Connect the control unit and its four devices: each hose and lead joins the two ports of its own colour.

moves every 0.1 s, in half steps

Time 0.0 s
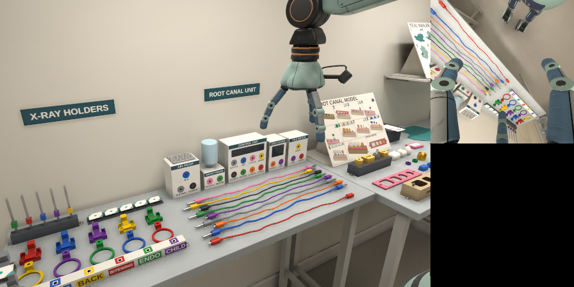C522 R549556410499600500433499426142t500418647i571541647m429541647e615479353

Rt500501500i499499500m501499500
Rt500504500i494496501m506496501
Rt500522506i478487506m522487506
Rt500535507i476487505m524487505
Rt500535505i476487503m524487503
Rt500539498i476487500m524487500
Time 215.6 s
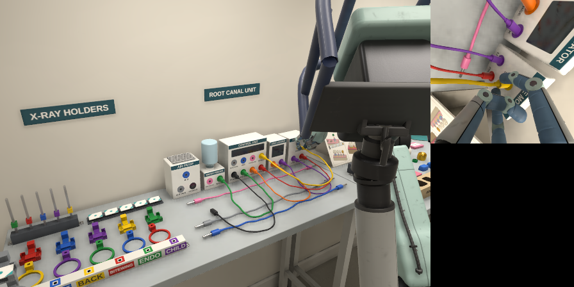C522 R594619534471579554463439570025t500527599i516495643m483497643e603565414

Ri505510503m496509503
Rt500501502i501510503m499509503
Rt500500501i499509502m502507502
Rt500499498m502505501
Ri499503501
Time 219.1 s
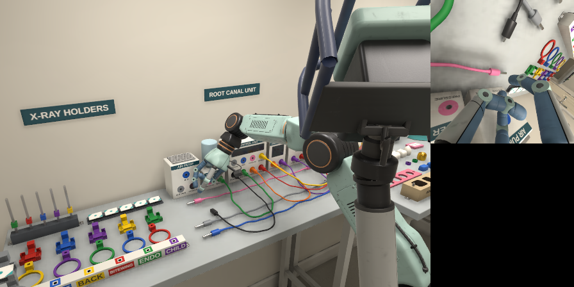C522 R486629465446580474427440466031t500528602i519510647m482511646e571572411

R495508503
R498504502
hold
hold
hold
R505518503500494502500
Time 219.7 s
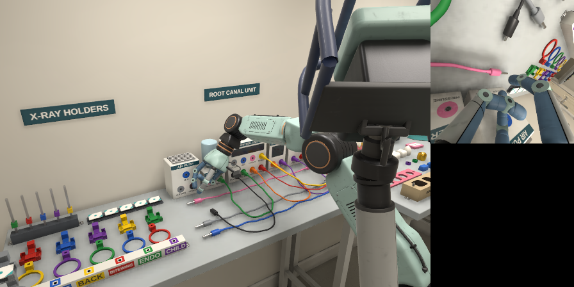C522 R485630465446580474427440466031t500528602i519510647m482511646e571573411

R508534506500488502500
R505540505500490500500
R502538502
R500530500
R500520500
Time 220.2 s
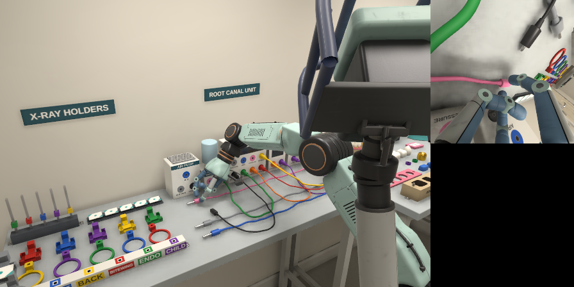C522 R487639466447580471430440462031t500528602i519510647m482511646e570576414

R500510500
R500504500
hold
hold
R500500500
hold
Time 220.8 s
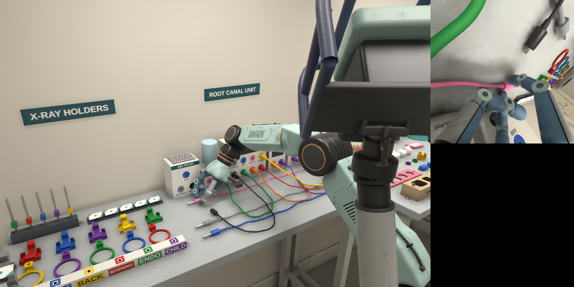C522 R487641466447580471430440462031t500528602i519510647m482511646e570576414

Ri492495500m508495500
Ri484491494m516491495
Ri483491493m516491493
Ri481490489m518490489
Ri480492487m520491487
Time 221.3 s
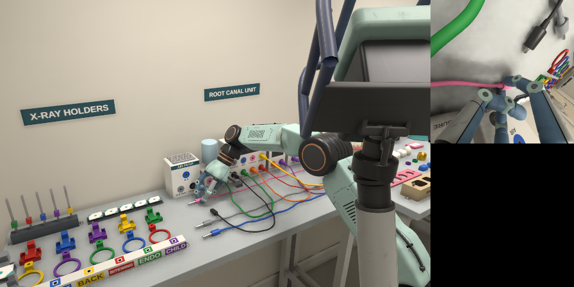C522 R487641466447580471430440462021t500528602i512504645m487504645e570576414

Ri480494488m520493488
Ri481496489m520495489
Ri481497490m520497490
Rt500500499
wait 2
R493496495
R485488487500502500500
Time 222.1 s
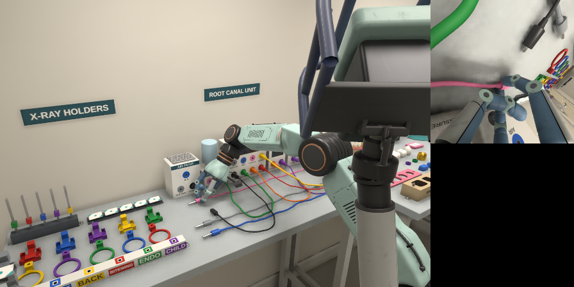C522 R486640466447580471430440462019t500528601i512501644m487502645e569576414

R470474478500504502500
R460462468498504502500
R446452461497506505500
R433446456496508509500
R424438452494510512500
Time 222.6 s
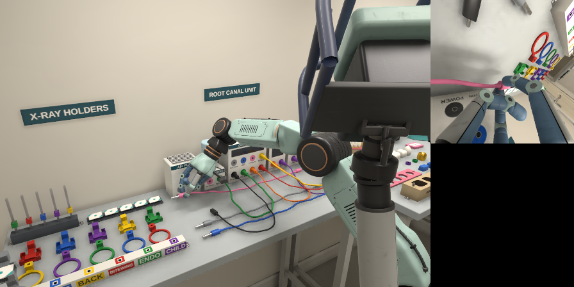C522 R471628456441576473431435468019t500528601i512501644m487502645e567573409

R421432450493512514500
R422426452494514518500
R424422453492514520500
R429414457492512520500
R436410461494512520500
